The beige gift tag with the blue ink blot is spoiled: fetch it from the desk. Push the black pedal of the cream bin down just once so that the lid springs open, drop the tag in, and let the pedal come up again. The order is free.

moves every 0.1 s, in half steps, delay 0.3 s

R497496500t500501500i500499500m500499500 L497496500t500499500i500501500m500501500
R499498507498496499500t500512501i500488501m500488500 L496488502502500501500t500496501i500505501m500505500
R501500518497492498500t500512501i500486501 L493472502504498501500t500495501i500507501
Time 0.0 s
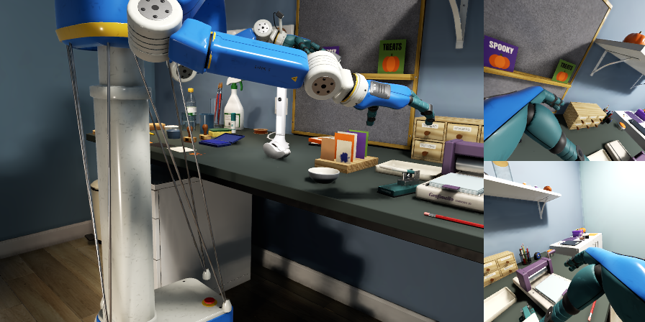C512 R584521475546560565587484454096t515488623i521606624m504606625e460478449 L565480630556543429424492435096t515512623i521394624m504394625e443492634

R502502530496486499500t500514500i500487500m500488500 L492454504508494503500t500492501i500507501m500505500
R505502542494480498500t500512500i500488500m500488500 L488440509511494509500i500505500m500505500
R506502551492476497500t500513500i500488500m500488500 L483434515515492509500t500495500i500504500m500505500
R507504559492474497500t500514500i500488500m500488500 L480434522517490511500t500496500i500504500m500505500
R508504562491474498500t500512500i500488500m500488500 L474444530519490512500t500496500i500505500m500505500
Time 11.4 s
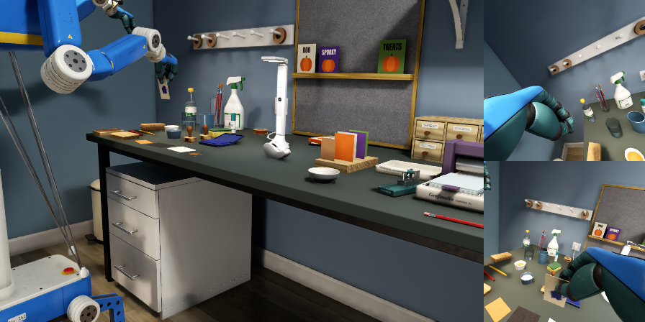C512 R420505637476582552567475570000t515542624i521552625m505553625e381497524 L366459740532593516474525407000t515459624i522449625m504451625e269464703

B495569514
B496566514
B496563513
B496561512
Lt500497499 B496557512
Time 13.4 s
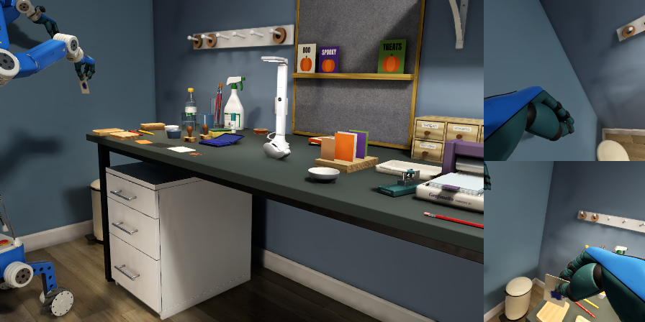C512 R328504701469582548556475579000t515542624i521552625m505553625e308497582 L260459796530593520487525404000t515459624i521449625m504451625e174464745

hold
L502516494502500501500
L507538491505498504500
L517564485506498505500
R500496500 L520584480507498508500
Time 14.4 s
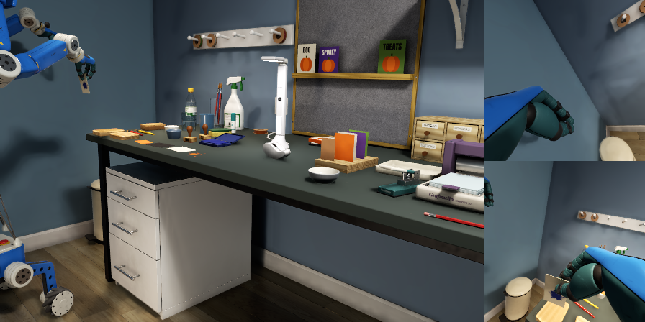C512 R328504702469582549557475578000t515542624i521552625m505553625e308498584 L265478792524594526488529405000t515459624i521449625m504451625e175473740

R444454586498514503500 L524604478508498509500e523538470
R442452584498514503500e506506616 L523602477508496509500e528534471
R442452584498514503500e542490609 L523600477509496507500e532534472
R445454584499514504500e557476610 L524600478509496507500e536530470
R446456582499512504500e549466614 L524598478508498509500e540528471
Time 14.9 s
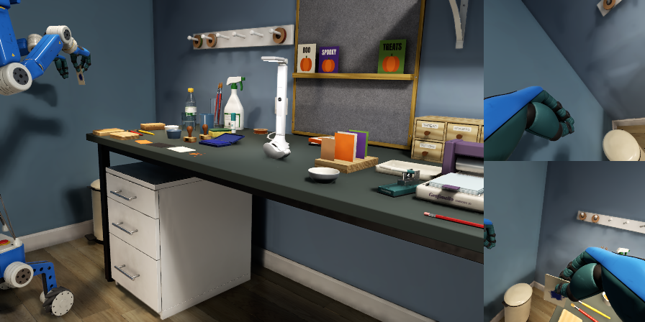C512 R316494722472582550565478572000t515542624i521552625m505553625e302506611 L272507787514593534488536408000t515459624i521449625m504451625e180483732

R445454584498512503500e534458620 L522588479508498509500e541524473
R442454584498514503500e529448623 L516576482507498508500e538518477
R442452584499514504500e528434620 L513554487505498504500e532512482
R444452583499512504500e525422615 L507534491503498502500e524506488
R442452584498512503500e516410613 L502516494
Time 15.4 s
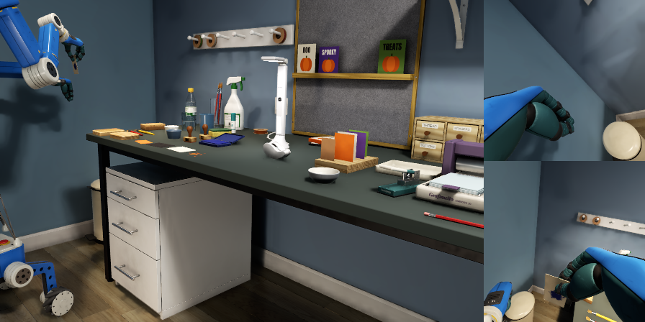C512 R299481749476582551576483563000t515542624i521552625m505553625e315496649 L278536781504590543487543411000t515459624i521449625m504451625e191492723

R442454584498512503500e504404609
R442452584499514504500e492398602
R444452583499514504500e482392592 L498496499
R450456575499512504500e470404575
R458460564499508504500e454430556
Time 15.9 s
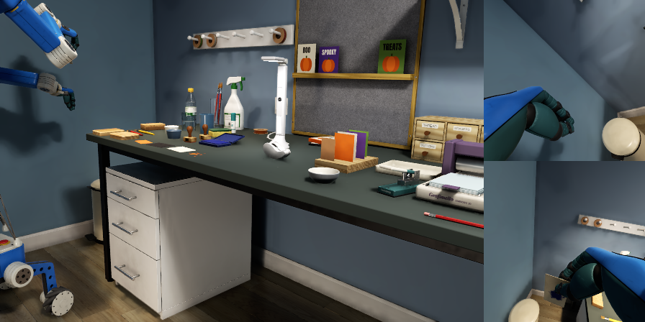C512 R286471770480583552583486554000t515542624i521552625m505553625e318477673 L280544780502589545487545411000t515459624i521449625m504451625e194493721

R469470544500506503500e456456537
R478478528502504501500
R490488513500502500500
hold
hold
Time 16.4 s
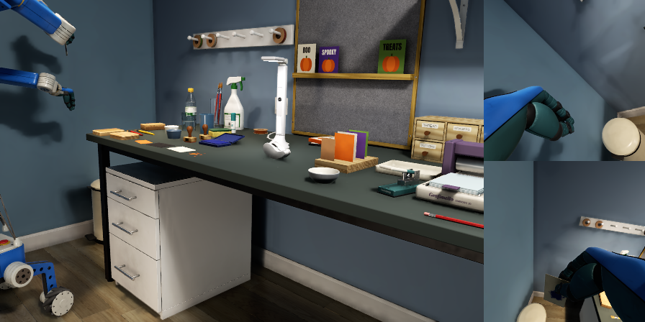C512 R273461790483583553589490545000t515542624i521552625m505553625e308454693 L280544780503590545487544411000t515459624i521449625m504451625e194493721

hold
hold
R502496494
R504496495 L502496497
hold
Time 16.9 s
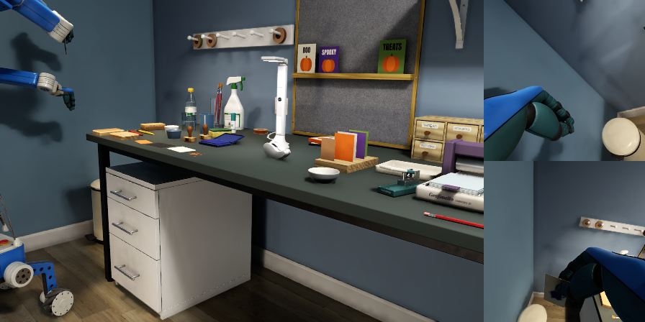C512 R272460792483583553589490544000t515542624i521552625m505553625e307453694 L280544780502590545487544411000t515459624i521449625m504451625e194493721

hold
hold
R501498496 L500498497
R501504496 L500504497
R501510496e500516500 L501512498e503514500
R500518497e499524502 L501518498e502524501
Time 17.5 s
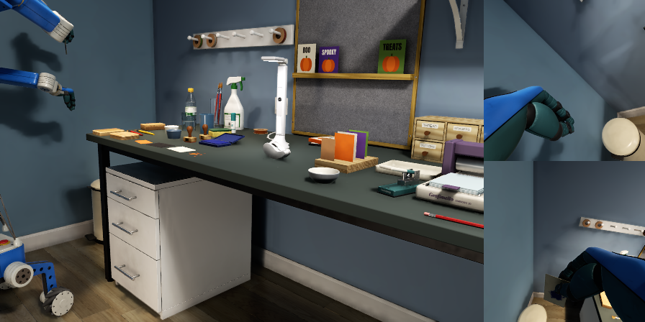C512 R273460791483583553589490545000t515542624i521552625m505553625e307453693 L280543780502590545487544411000t515459624i521449625m504451625e195493721

R500524497e499530502 L501524498e500530503
R501530498e500532500 L501528498e502532501
R502538497e500540500 L500538497e503538500
R501544496e501544498 L500544497e503542500
R501548496e500548497 L500548497e504544498
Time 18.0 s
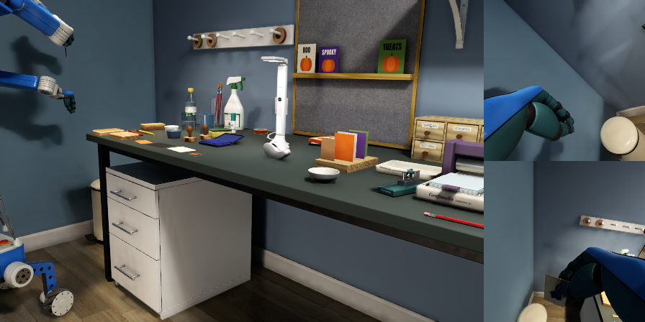C512 R273464791483583553589490545000t515542624i521552625m505553625e307458693 L280548780503590545487544411000t515459624i521449625m504451625e195497721

R501546498e498546499 L501544498e504542498
R500538497e500540500 L501538498e503540500
R501534496e500538500 L501536498e502540501
R501534496e500540500 L500536497e502540501
R501538496e500540500 L500536497e502540501
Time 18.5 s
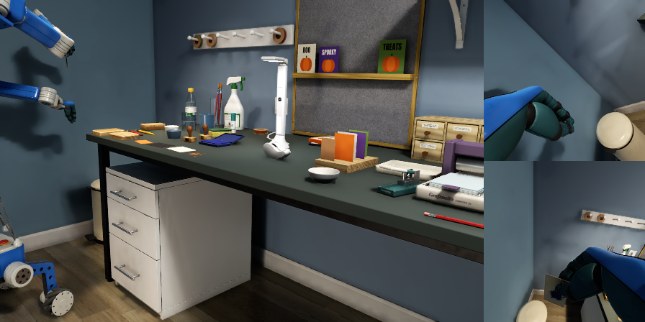C512 R273477791483583553589490545000t515542624i521552625m505553625e307470693 L280561780502589545487544411000t515459624i521449625m504451625e195509721

R500540497e500542500 L501538496e503540500
R501536498e500540500 L501536498e503540500
R501538498e500540500 L501538498e503540500
R501536496e500540500 L500538497e502540501
R501536496t502510496i500493497e500540500 L500536497e502540501
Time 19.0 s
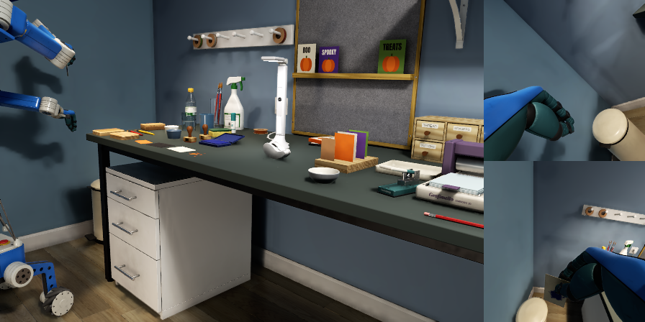C512 R273488791483583553589490545000t515542624i521552625m505553625e307481693 L280572780502589545487544411000t515459624i521449625m504451625e195520721

R500538497e500540500 L501538498e502540501
R501538498e500540500 L501538498e502540501
R501536498e500540500 L501536498e502540501
R501538496e500542500 L500538497e503542500
R501538496e500542500 L500538497e503542500
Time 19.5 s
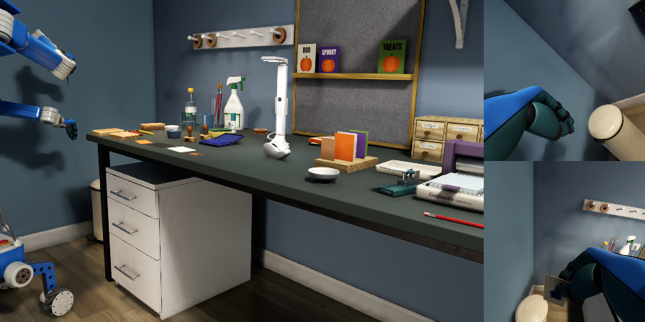C512 R273501791483583553589490545000t515541624i521552625m505553625e307495693 L280585780502590544487544411000t515459624i521449625m504451625e195533721

R500536497e500540500 L500536497e502540501
R501538498e500542500 L501538498e502540501
R500536497e500540500 L501536498e502540501
R501540496e500542500 L501540498e503542500
R500536497e500540500 L500536497e500540500
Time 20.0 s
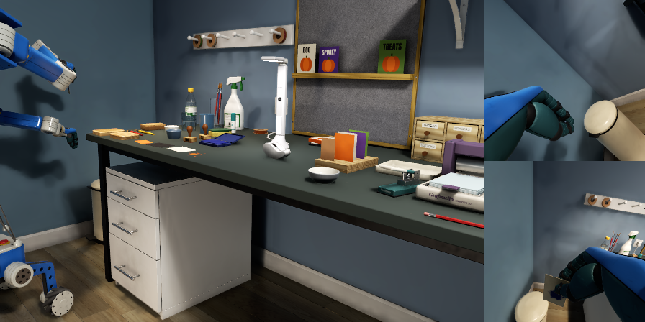C512 R273512791483583553589490545000t515541624i521552625m505553625e307506693 L280596780502590545487544411000t515459624i521449625m504451625e195545721

R501538498e500542500 L500538497e500542500
R501538498e500542500 L500538500e502542501
R501538496e500542500 L500538500e502542501
R501540496e500542500 L501540498e503542500
R501538498e500540500 L500538497e503540500
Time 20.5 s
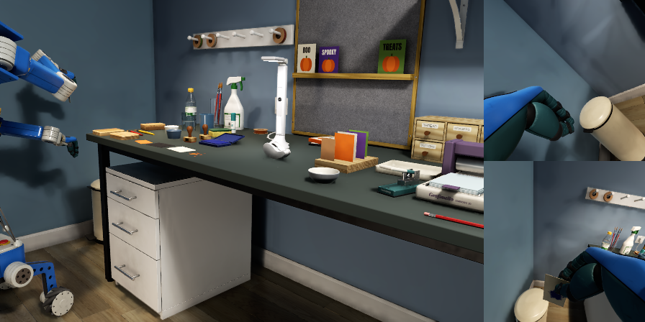C512 R273523791483583553589490545000t515541624i521552625m505553625e307517693 L280607780502590545487544411000t515459624i521449625m504451625e195556721

R501538498e500540500 L500538497e502540501
R500538497e500542500 L501538498e502542501
R500538497e500544500 L501538498e503542500
R500538497e500542500 L501538498e501542498
R500538497e500542500 L500538497e500542500
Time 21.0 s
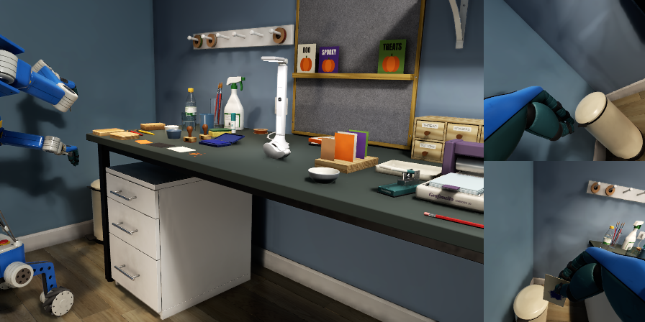C512 R273534791483583553589490545000t515541624i521552625m505553625e307527693 L280617780502590545487544411000t515459624i521449625m504451625e195565721

R501534498e500540500 L498536499e499542502
R501530498e500536503 L500530500e499540504
R500522497e500530503 L500522500e500532503
R501514496e500520500 L501514498e502520501
R500506497e500512500 L500506497e500510500
